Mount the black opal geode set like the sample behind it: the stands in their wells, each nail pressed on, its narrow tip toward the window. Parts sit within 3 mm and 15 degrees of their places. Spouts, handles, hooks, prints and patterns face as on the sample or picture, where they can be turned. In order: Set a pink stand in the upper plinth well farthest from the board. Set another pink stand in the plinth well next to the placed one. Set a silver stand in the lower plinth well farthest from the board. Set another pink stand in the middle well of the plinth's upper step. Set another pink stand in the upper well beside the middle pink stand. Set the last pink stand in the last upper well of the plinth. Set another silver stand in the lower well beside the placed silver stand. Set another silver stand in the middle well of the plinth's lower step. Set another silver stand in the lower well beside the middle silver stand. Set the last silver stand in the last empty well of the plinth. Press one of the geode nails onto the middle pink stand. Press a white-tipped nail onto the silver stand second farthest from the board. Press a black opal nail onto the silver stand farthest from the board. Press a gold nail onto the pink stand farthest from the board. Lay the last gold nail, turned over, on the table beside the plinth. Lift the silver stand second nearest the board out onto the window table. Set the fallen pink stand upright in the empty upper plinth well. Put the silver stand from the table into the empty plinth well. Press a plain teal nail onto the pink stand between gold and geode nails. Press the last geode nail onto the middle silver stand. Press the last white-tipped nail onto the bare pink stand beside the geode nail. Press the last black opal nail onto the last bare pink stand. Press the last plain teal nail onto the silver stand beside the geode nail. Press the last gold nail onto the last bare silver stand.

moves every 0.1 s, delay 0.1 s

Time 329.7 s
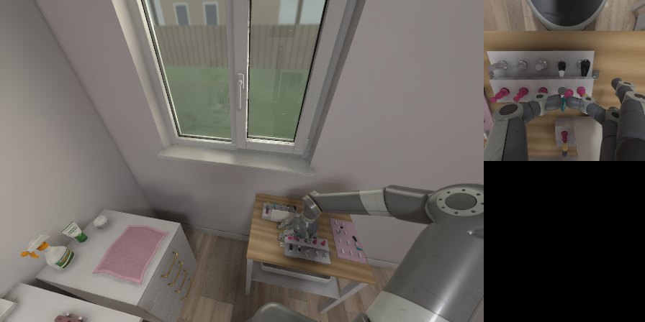C538 R572707353498600501403498524004t500485657i530594676m500512658r470601674e607568291

hold
hold
hold
hold
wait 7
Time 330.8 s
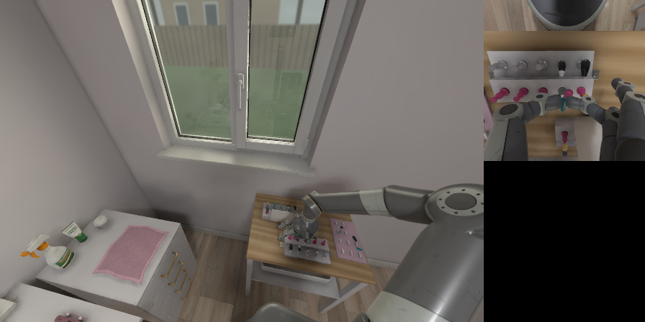C538 R572707353498600501403498524004t500485657i530594676m500512658r470601674e606568291

hold
hold
hold
hold
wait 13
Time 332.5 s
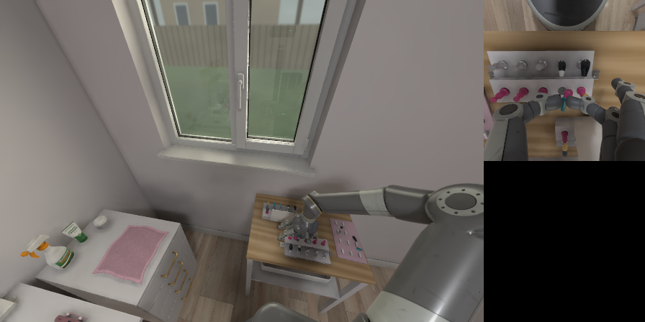C538 R572707353498600501403498524004t500485657i530594676m500512658r470601674e606568291

hold
hold
hold
Rm500480488
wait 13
R499501500t500509496m500484491
R499500500t500508497m500486492
R500499500t500507497m500488493
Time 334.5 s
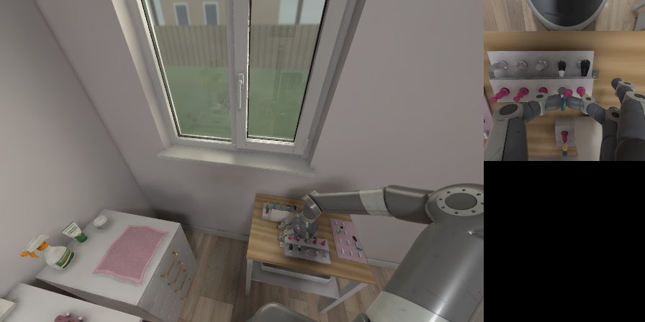C538 R572707353498600501403498524004t500484657i530594676m500512659r470601674e606568291

R500499500t500506498m500489494
R500498500m500490494
R500497500t500505497m500491495
R500497500
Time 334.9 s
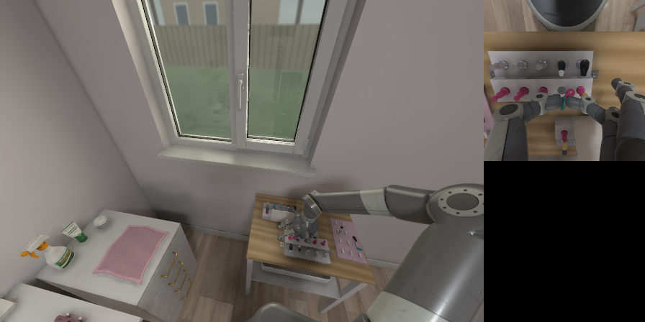C538 R572706353498600501403498524004t500484658i530594676m500512659r470601674e606567291

R500497500t500505497
Rm500492495
Rm500492496
hold
hold
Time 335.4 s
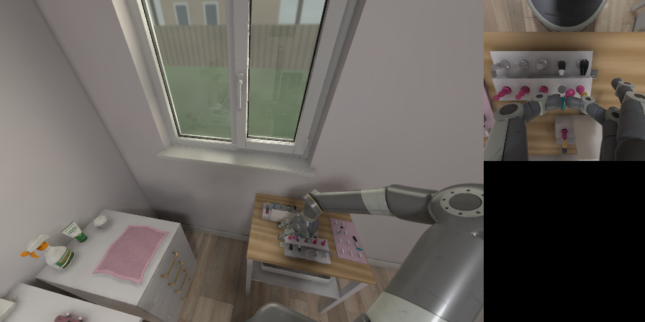C538 R572705353498600501403498524005t500484658i530594676m500512659r470601674e606567290

hold
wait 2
R500490499
R499481497
R498478489
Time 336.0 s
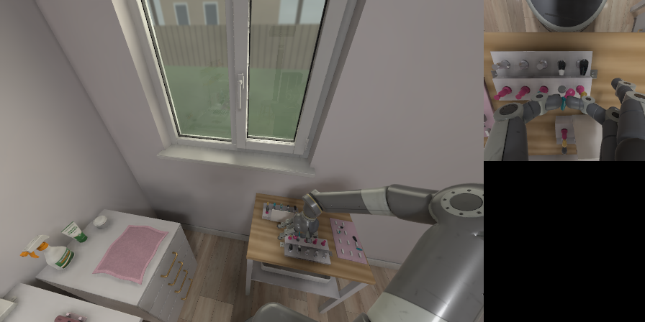C538 R572702352498600501403498524005t500484658i530594676m500512659r470601674e605564287

R494481482e497484482
R485489486499500499500e493489493
R473497497499500498500e487495510
R458500513499500498500
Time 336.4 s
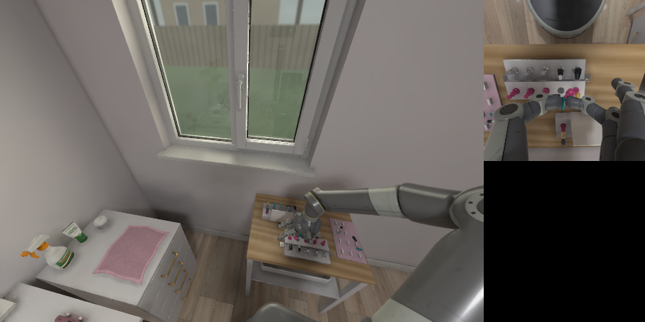C538 R567696347499600500403499524005t500484658i530594676m500512659r470601674e602559286

R450501526499500497500
R452509528498500497500
R460519524499500497500
R476532515e485526535
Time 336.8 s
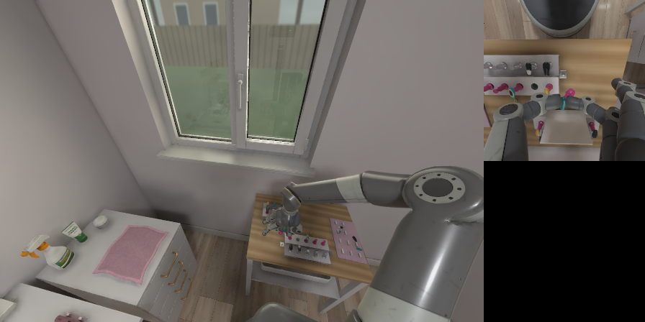C538 R548699357504600498403504524005t500484658i530594676m500512659r470601674e590565303

R489539507e495528528
R498530502501500500500e499520517
R501515500
R501505499
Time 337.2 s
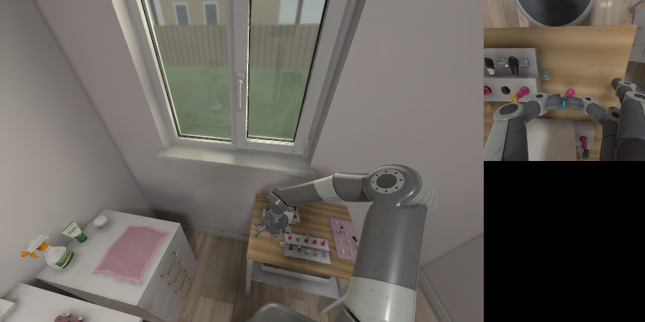C538 R543713360505600498403505524005t500484658i530594676m500512659r470601674e588573312

hold
hold
R500500500
hold
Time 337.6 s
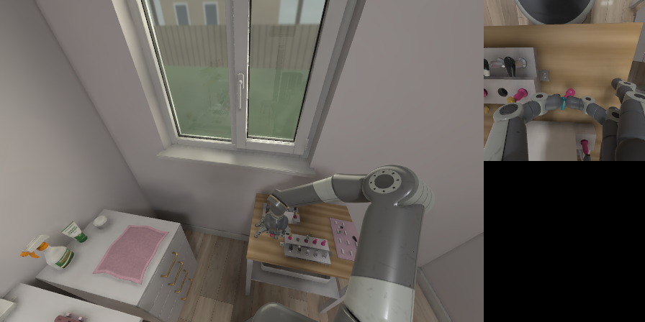C538 R543713360505600499403505524005t500484658i530594676m500512659r470601674e588573312

hold
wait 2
R499501500499500497500
R498503501498500495500
R498503501499500496500
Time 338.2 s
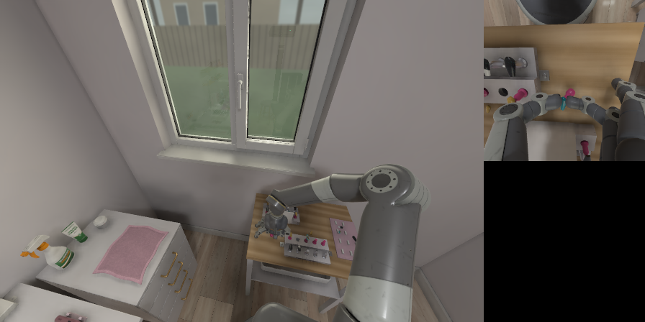C538 R543714360509600497403509524005t500484658i530594676m500512659r470601674e586574314

R500503500
Rm500493497
R500502500
hold
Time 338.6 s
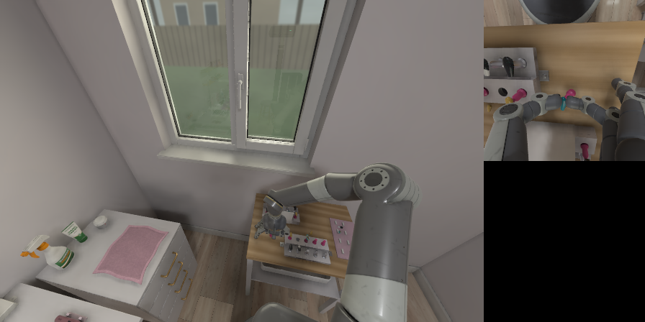C538 R543715360510599498404510524005t500484658i530594676m500512659r470601674e584574315

hold
R500501500m500494497
Rt500504498m500495498
R499501500t500503499i500503499m500496499r500508495
R498501500i500506497m500497499r500509494
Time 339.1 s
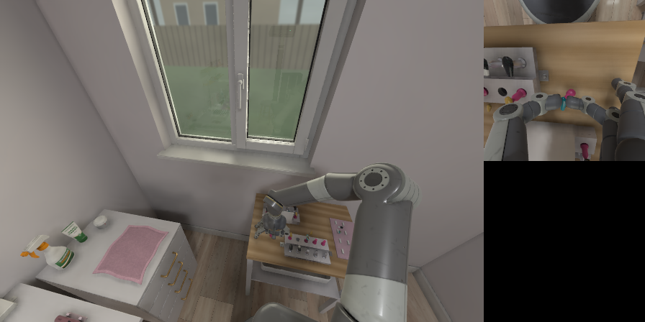C538 R543714360510599498404510524005t500484658i530594676m500512659r470601674e584574315

R497501501t500502499i500508496r500511493
R496501502i500509495m500498499r500510493
R495501501i500509495r500509493
R495502501i500508495r500507495
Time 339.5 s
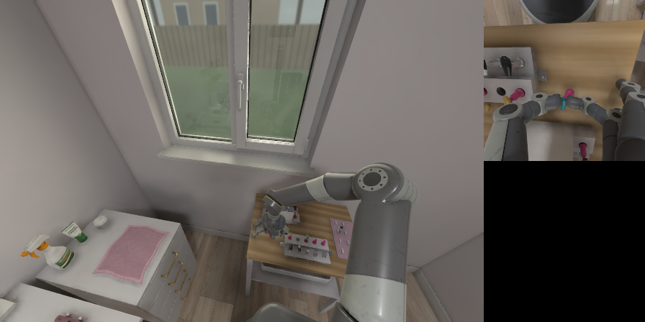C538 R541714361510599498404510524006t500484657i530604671m500513659r470611668e583574315

R495502501i500507496r500506495
R496502501t500501500i500505497m500497499r500507495
Ri500504498
Ri500503498r500505496
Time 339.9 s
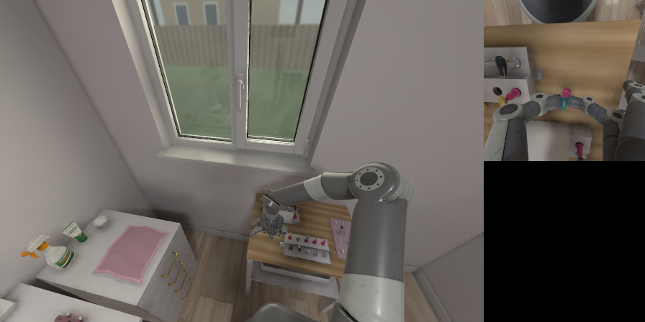C538 R539714361510599498404511524006t500484657i530612667m500514660r470615665e582574316

hold
Ri500502499
Ri500501499m500498499
R500501500i500499500m500499500r500501499
R500500500t500499500i500498501m500501500r500501500
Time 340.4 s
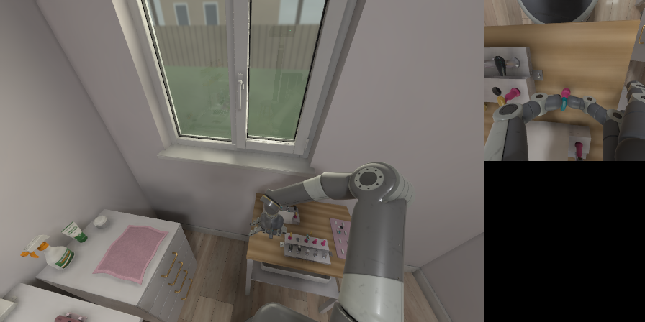C538 R539714361510599498404511524007t500484657i530613666m500514660r470615665e582574316

Rt500497500m500502500
Rt500496500m500503500
R500500500t500496500m500504500
R500499500i500501500r500500501
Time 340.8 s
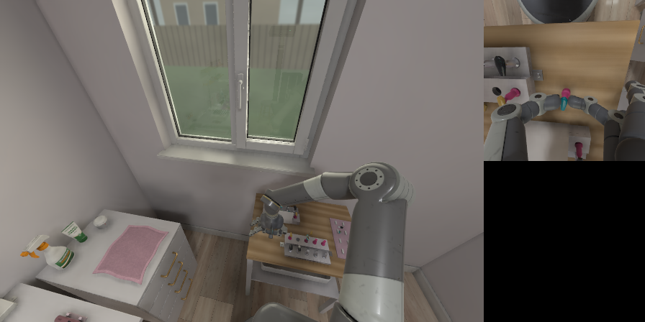C538 R539714361510599497404510524014t500481657i530613666m500518660r470616664e582574316

Ri500506496r500505497
Rt500498501i500508494r500506495
Ri500508493r500507494
Ri500506494
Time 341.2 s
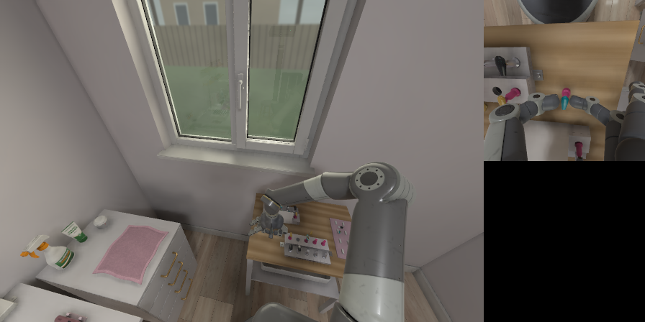C538 R539714361510599497404510524017t500479657i530620661m500519660r470621660e583574316

R500499500i500504496r500503497
R500496500i500503498
R500492500r500501499
R500488500501500503500
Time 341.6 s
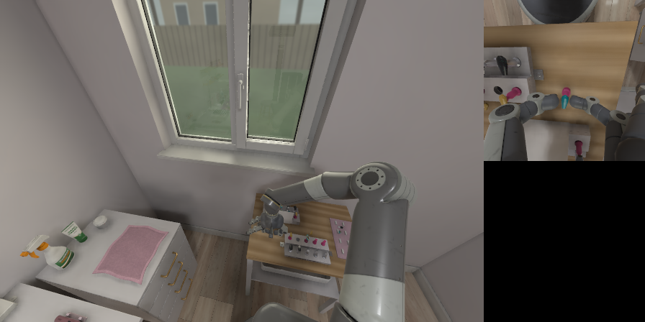C538 R539712361510599498404510524017t500479658i530625657m500519660r470624658e583573315

R500487501502500507500
R501490501502500508500
R500494501501500507500
R499497501500500505500
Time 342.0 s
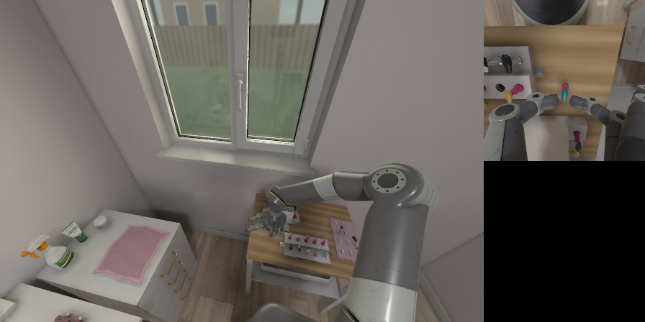C538 R539708361500600500403500524017t500479658i530625657m500519660r470625657e589571310

hold
hold
hold
hold
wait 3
